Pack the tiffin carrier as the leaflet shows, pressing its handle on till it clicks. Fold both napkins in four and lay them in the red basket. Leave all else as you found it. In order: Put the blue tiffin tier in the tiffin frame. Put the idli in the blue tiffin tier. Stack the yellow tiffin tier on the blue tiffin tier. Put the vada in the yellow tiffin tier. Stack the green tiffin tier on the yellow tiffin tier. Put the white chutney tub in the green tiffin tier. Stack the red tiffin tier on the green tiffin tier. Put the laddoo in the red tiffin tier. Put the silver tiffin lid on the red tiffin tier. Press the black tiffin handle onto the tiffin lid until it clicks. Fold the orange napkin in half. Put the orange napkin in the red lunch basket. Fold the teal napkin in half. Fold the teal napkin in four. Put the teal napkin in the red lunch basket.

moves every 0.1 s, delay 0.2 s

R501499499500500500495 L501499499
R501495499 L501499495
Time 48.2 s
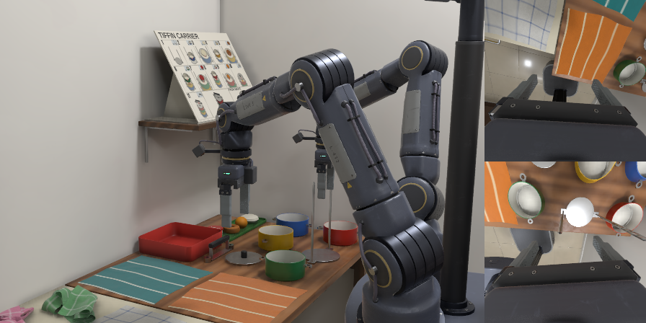C510 R558606680500600500532500595110e608512631 L495599590500600500532500595110e533516526

R500490499500500500484 L501500489
R500481498 L502500479
R500473498500500500484 L502499471
R497465497 L503499462
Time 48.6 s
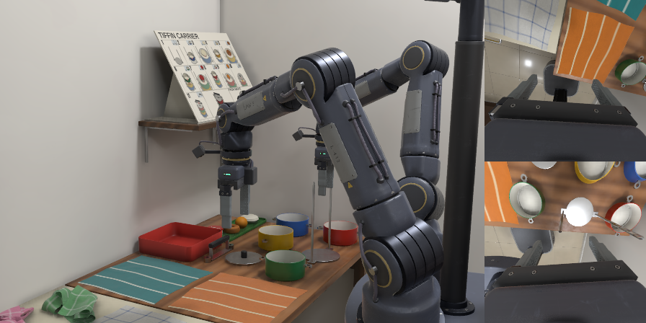C510 R557602680500600500532500595094e609512630 L495600586500600500532500595110e534515523

R491461495500500500490 L503499455
R481469490500501500500 L504499452
R469483486500502500492 L503499451
R461494483500502500500 L503500451
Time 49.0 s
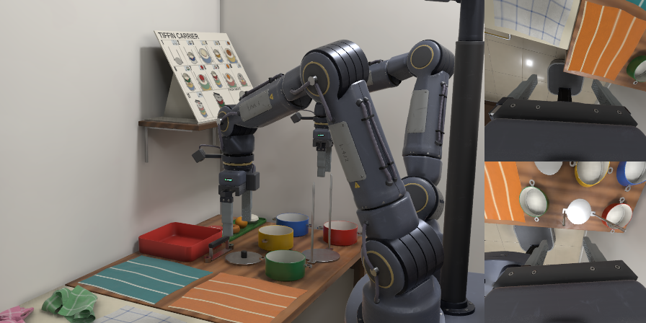C510 R554588678500600500533500594070e612512629 L496599569500600500532500595110e539512510

R458499482500502500493 L504500452
R458499481500502500500 L504499451
R459499481500503500492 L504499451
R458499481500503501500 L504499451500500500500
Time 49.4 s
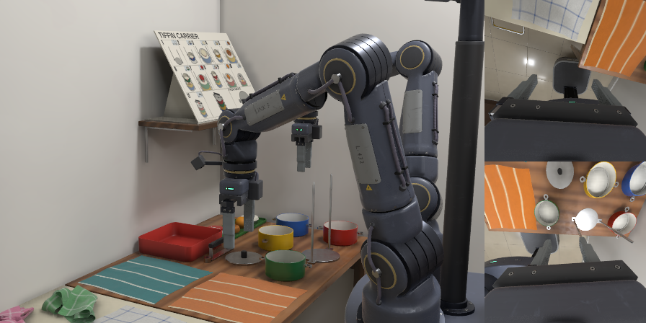C510 R537587671500600500536500593055e603512632 L497599550500600500532500595110e546510495

R458500482500502501495 L504500451
R462500483501502501500 L504500455
R468500486 L503500462
R477499490500501500500 L503499472
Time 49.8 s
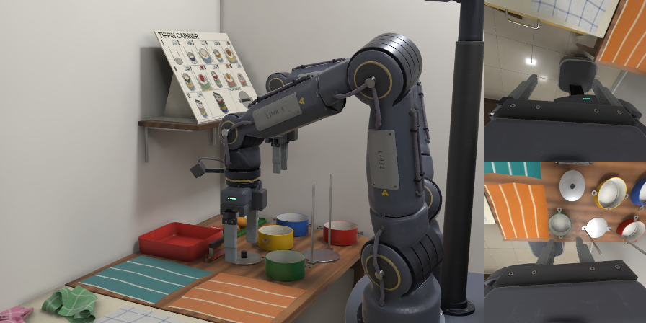C510 R520587664500600500539500592042e591514634 L499600530500600501532499595110e554511483

R484499493500501500500 L502499481
R492499496 L502499489
R497499498500500501497
R500499499500500501497
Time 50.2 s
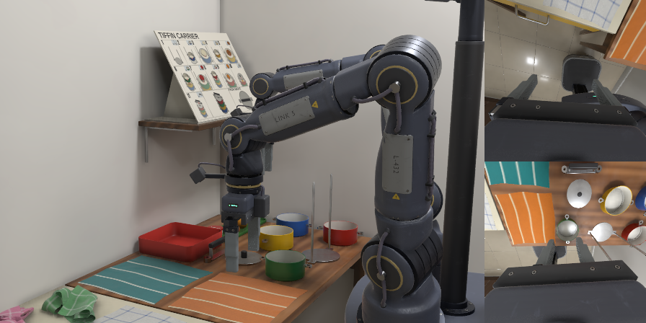C510 R512587661500600500541499591042e585515634 L499600522500600500532500595110e559512479

hold
hold
hold
hold
hold
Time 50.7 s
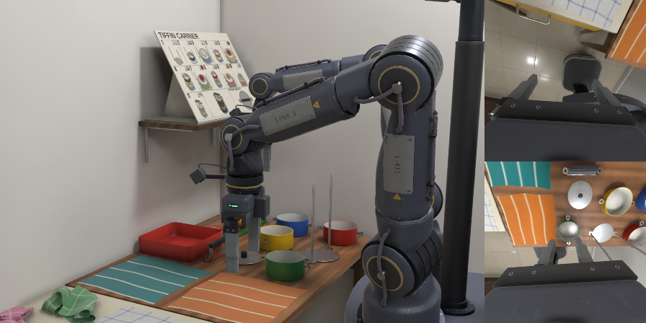C510 R512587661500600500541500591039e585515634 L499599521500600500532500595110e559512479

R502499500
L501499499
R502499500
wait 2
B500499500
B503493497
B508482493
B514469488
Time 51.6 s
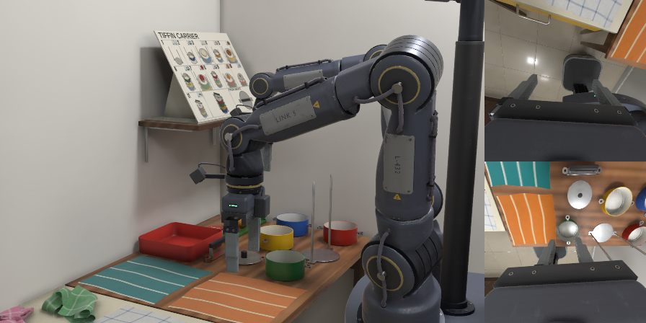C510 R512586661500600501541500591039e585515635 L499599521500600500532500595110e559512480

R501501504499500500500 B518458485
B521450481
B524443479
L502499500 B526440477
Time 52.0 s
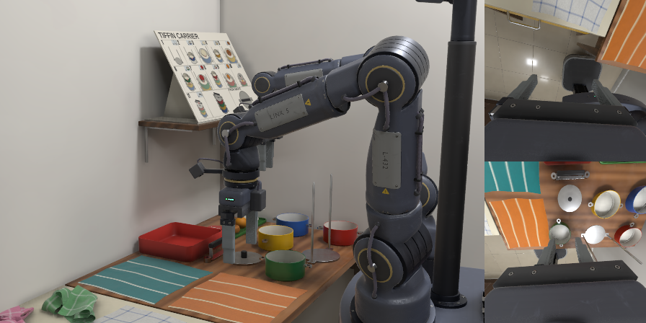C510 R515586679500600500544500590039e588515653 L497599540500600500536500593110e555512499

B526438476
B525440476
B524444479
B521450481
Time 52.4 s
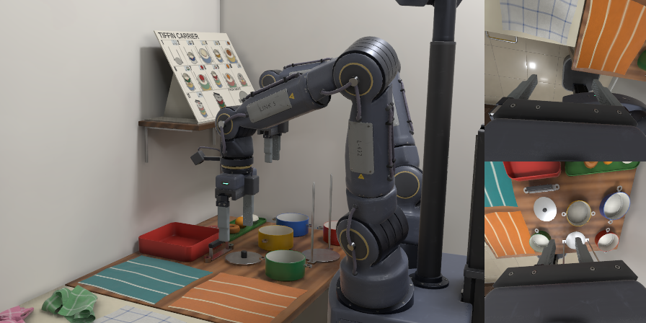C510 R522587711500600500550500587039e593515680 L495599573500600500542500591110e550512529

B517459485
B512472489
B508484494
hold
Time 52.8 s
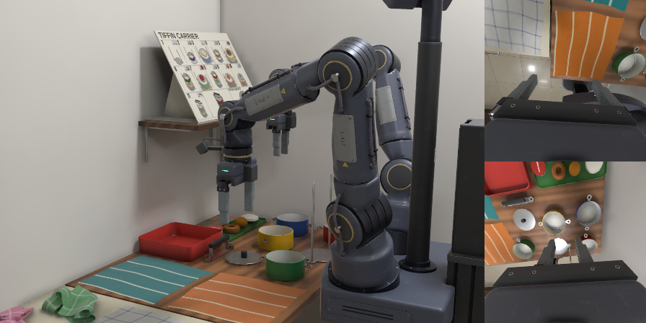C510 R530587736500600500554500584039e598514699 L496599600500600500546500589110e548512550

hold
hold
hold
hold
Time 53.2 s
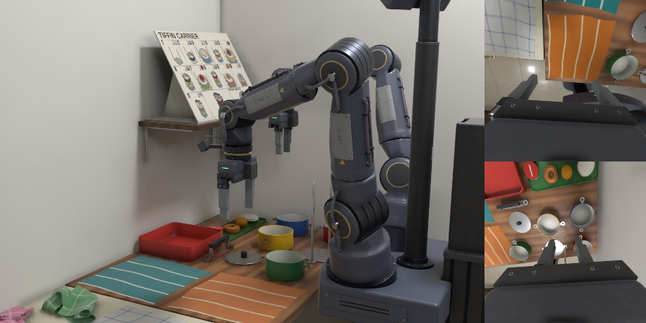C510 R530586738500600500554500584039e598515701 L495599602500600500547500588110e548512551

hold
hold
R501505500
R502511501
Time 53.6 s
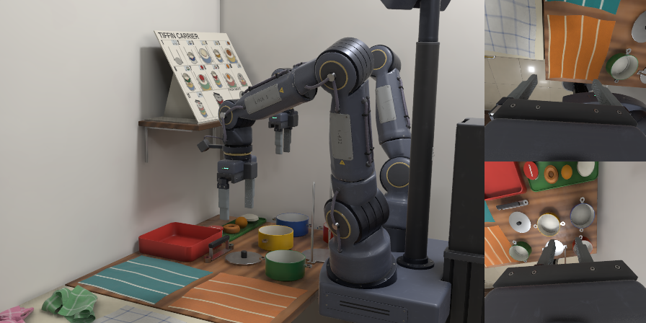C510 R530586739500600500554500584039e598515701 L495599603500600500547500588110e548512552

R502520502
R503527503
R503536504
R503540505500501500500
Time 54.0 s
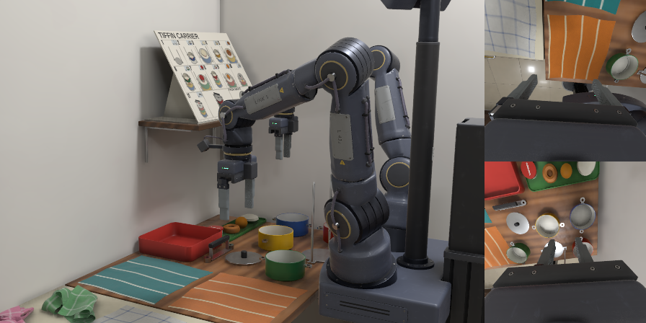C510 R531594739500600500554500584039e597515702 L495599603500600500547500588110e548512552

R503542505
R503542505
R503541505
R503542504500500500497
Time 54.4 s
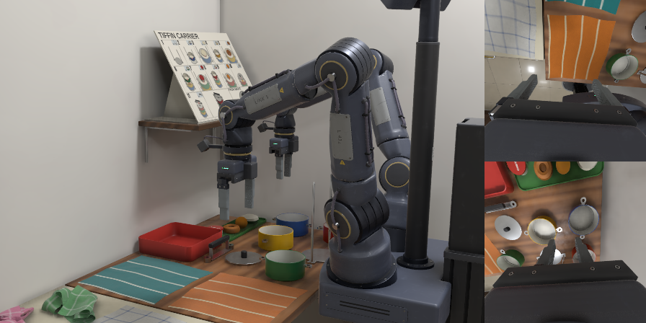C510 R532611742500600500555500583039e592518706 L495599603500600500547500588110e548512552

R504542505
R503540505
R503536504501501500500
R502529503
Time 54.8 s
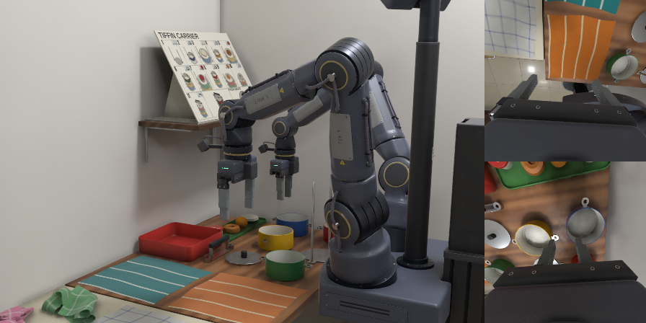C510 R533629744500600500555500583036e585523711 L495599603500600500547500588110e548512552

R502521502
R502512501
R501505500
hold
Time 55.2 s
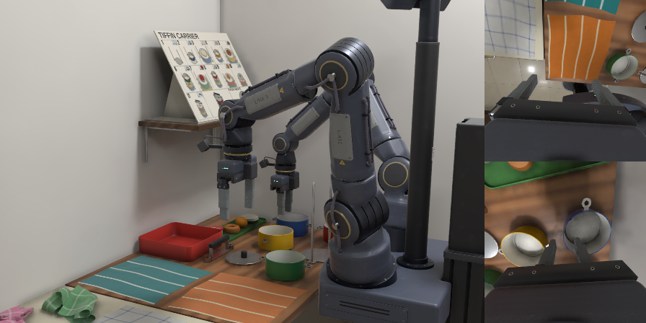C510 R533639745500600500556499583036e581526713 L495599603500600500547500588110e548512552

hold
R501499499
R501500499
R501503499
R501507499500500501495
R500513498
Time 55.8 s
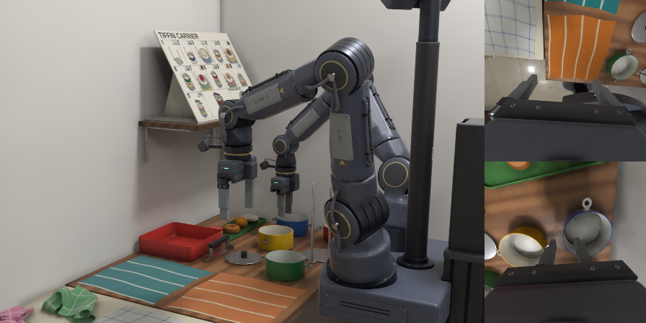C510 R533639745500600500556499583036e581527714 L495599603500600500547500588110e548512552

R500517498500500500491
R500519498
R500518498500501500500
R500513498
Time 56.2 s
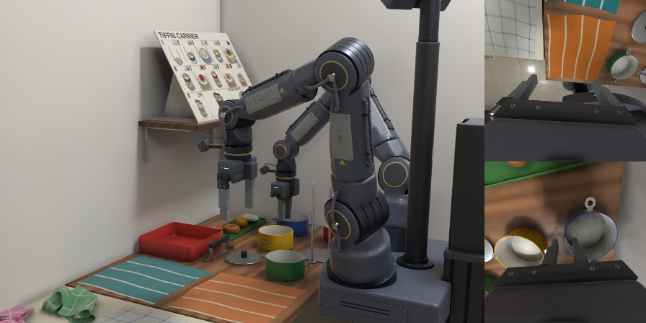C510 R533645744500600500556500583027e578530716 L495599603500600500547500588110e548512552

R500509498
hold
hold
R501499500
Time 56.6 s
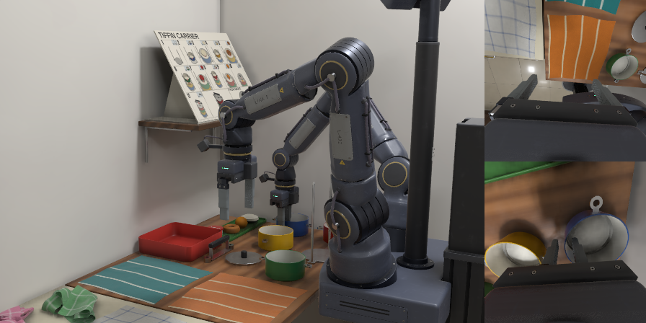C510 R533651744500600500557500582027e575532717 L495599603500600500547500588110e548512552

hold
R501499500500500501492
hold
hold
hold
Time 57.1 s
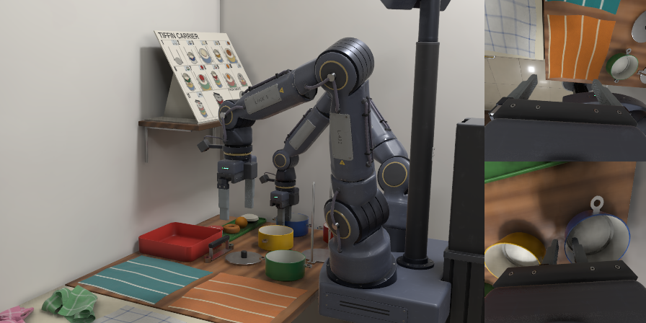C510 R533651744499600500557500582022e576532717 L495599603500600500547500588110e548512552

R501499499500500500489
hold
hold
hold
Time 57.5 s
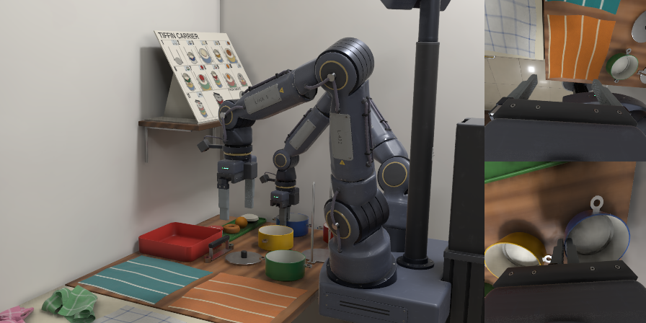C510 R533651744499600500557500582006e576532717 L495599603500600500547500588110e548512552

R500500500500500500494
hold
hold
hold
hold
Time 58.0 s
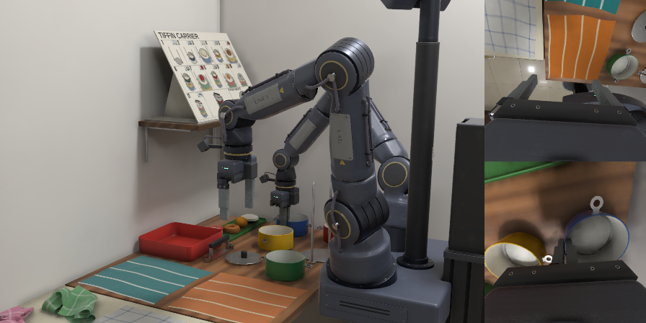C510 R533651744499600500557500582004e576532717 L495599603500600500547500588110e548512552

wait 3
R501494499
R501487499
R500476499500501500500
R500468498500502499500
R499460496500502499500
R499456494500503500500
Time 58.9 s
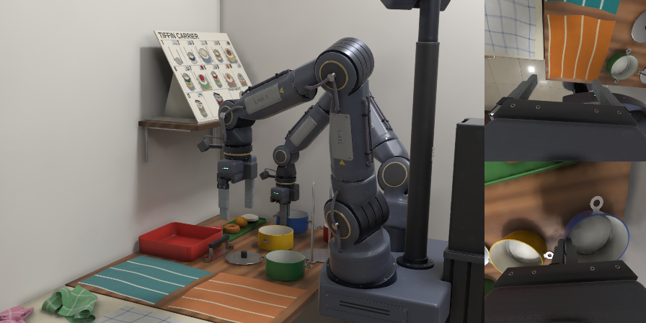C510 R533644744499600500557501582004e579528714 L495599603500600500547500588110e548512551

R498459491500506500500
R498467490500509500500
R498475490500513499500
R498480491500516500500
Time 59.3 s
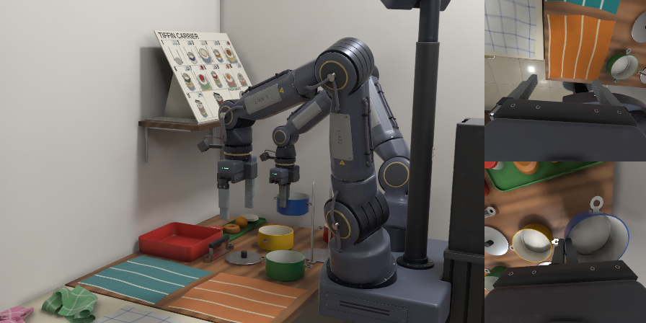C510 R532628741500600500563500578004e586521708 L495599603500600500547500588110e548512552

R498481490500517500500
R499481489500517500500
R498481489500517500500
R498481488500517500500
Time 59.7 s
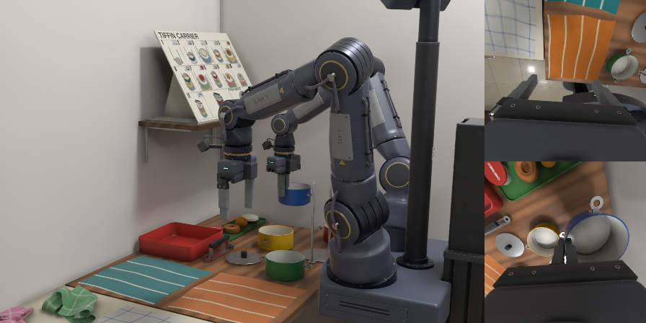C510 R531620737500600499578500562004e588518704 L495599603500600500547500588110e548512552

R497481488500517500500
R497480487500517500500
R497481487500517500500
R498481487500517500500
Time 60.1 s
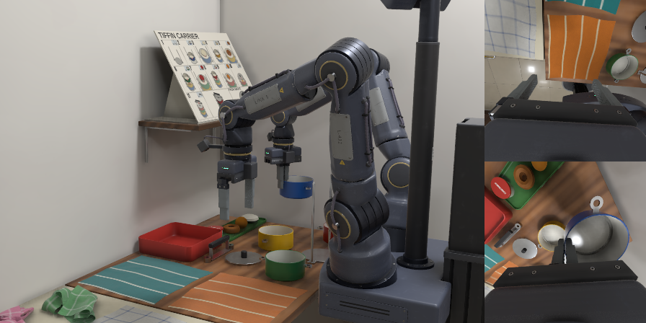C510 R530612733500600499591501541004e591516700 L495599603500600500547500588110e548512552

R498481487500517500500
R497480487500517500500
R497480487500517499500
R498481488500517499500
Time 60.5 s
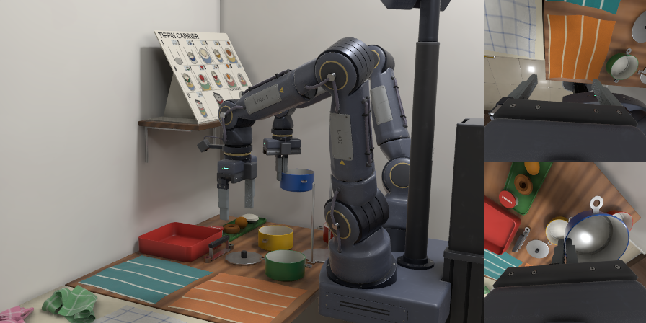C510 R528605727499600499598501518004e594514697 L495599603500600500547500588110e548512552

R498484489500515500500
R499487491500512500500
R499489493500508500500
R500493496500505500500
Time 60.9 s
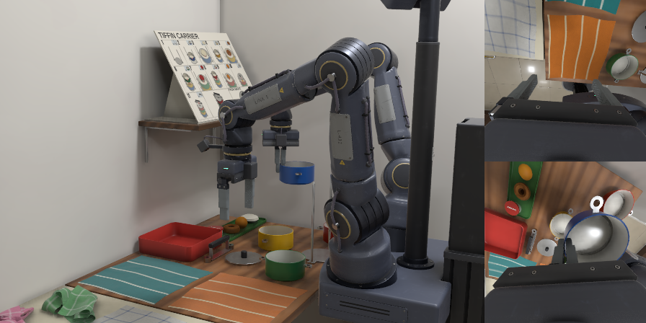C510 R527598723500600499600500495004e595512694 L495599603500600500547500588110e548512552

hold
R501498499
hold
hold
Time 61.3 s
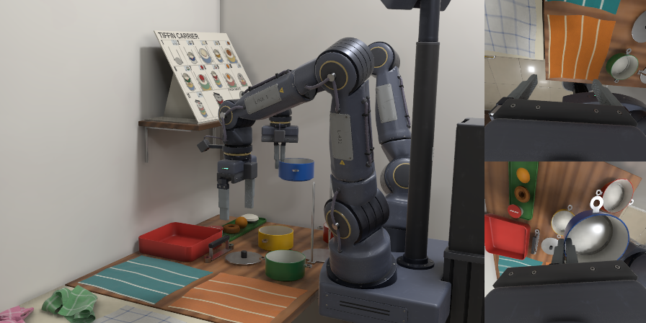C510 R527596721500600499599500489004e596512694 L495599603500600500547500588110e548512552

R504500496500502500500
R507500493500504500500
R512500489500507500500
R517500485500509499500
R521500480501512499500
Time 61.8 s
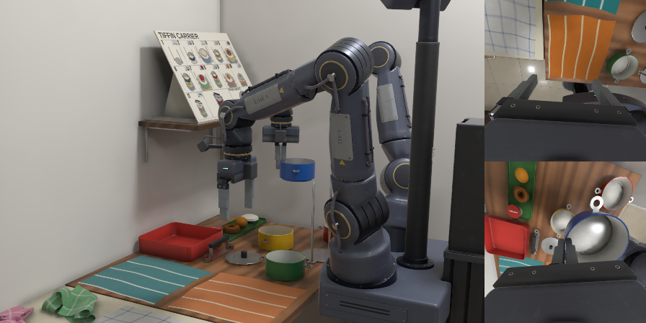C510 R528596720500600499599500485004e599512693 L495599603500600500547500588110e548512552

R524501478501513499500
R524501477500514500500
R524501478500513500500
R521501480500512500500
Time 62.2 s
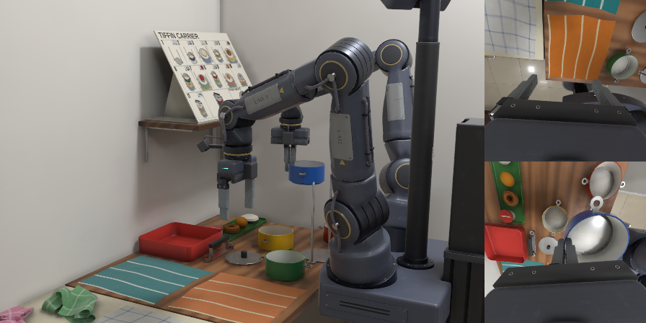C510 R537596712500600501595500469004e609510692 L495599603500600500547500588110e548512552

R517500483500510499500
R513500487499507499500
R509500492500504500500
R505499496500502500500
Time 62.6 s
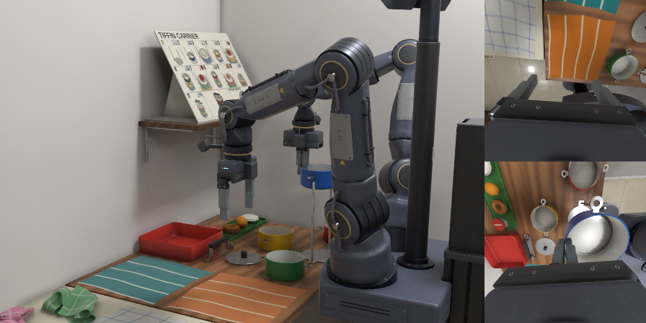C510 R544597704500600501588500453004e617511692 L495599603500600500547500588110e547512552

hold
hold
hold
hold
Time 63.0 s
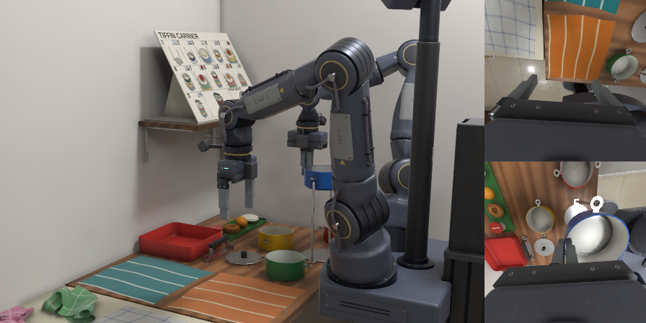C510 R546597703500600500587500451004e618511692 L495599603500600500547500588110e547512552

R501500499
R501502499
R501503498499500500500
R501504499
R500504499
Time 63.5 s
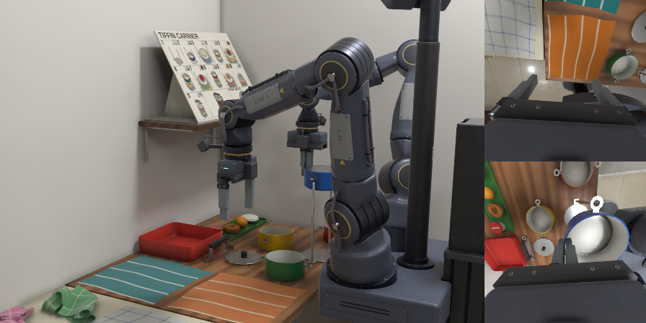C510 R546598703500600500587500451004e618511692 L495599603500600500547500588110e547512552

R501505499
R501505499
R501505500
R501505500
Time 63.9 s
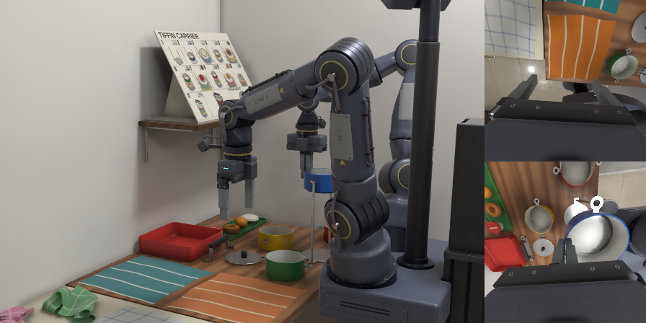C510 R546600702500600500587499451004e617511692 L495599603500600500547500588110e547512552

R501505499
R501505499
R501505500
R501504500
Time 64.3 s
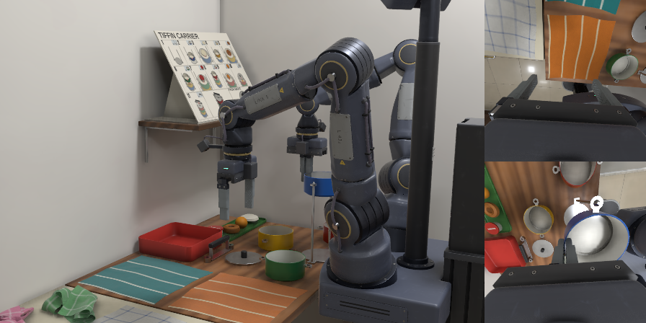C510 R546602702500600500587500451004e616511692 L495599603500600500547500588110e547512552

R501502499
R501501499
hold
R501500500
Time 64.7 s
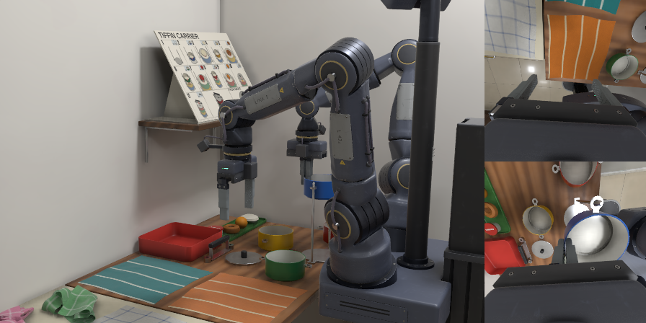C510 R546604702500600500587500451004e615511692 L495599603500600500547500588110e547512552

hold
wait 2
R501501499
R501504499
R501508499
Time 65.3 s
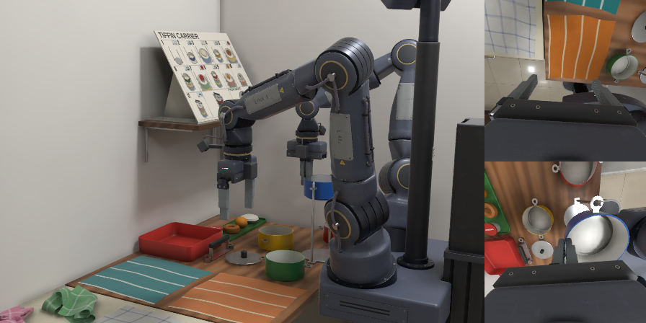C510 R546605703500600500587500451004e615511692 L495599603500600500547500588110e547512552

R502511500
R501515500
R501517500
R501518499
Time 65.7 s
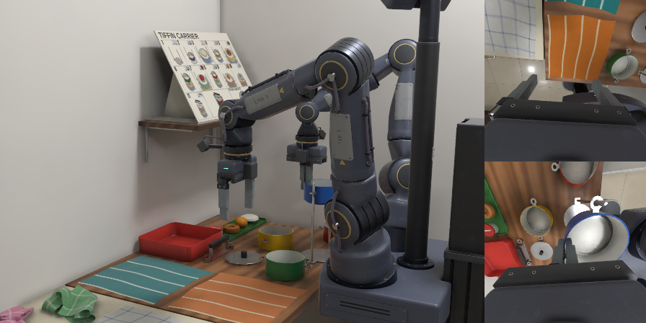C510 R546609703500600500587500451004e612510692 L495599603500600500547500588110e547512552

R501518499
R501518499
R501518499
R501518500
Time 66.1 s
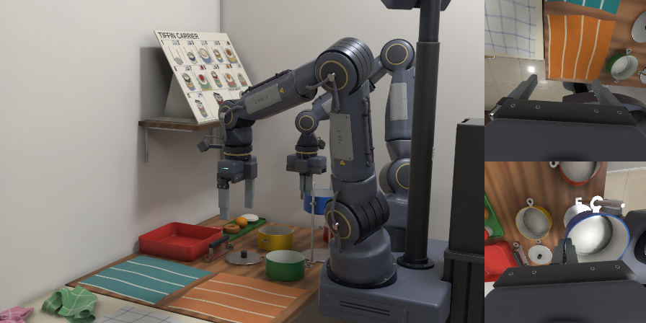C510 R546617702500600500587499451004e606511692 L495599603500600500547500588110e548512552

R501518500
R501518499
R501517499
R502517500
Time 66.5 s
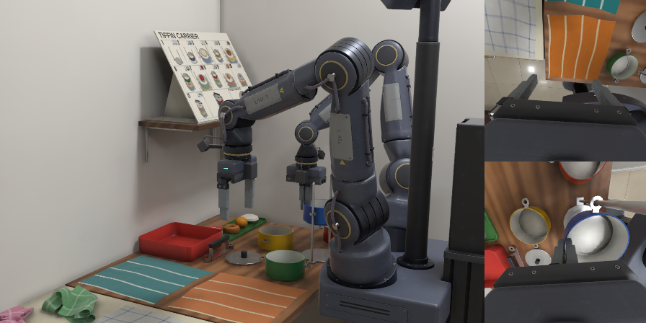C510 R546625702500600500587499451004e600511692 L495599603500600500547500588110e548512552

R502518500
R501518499
R501518499
R501518499501499501500
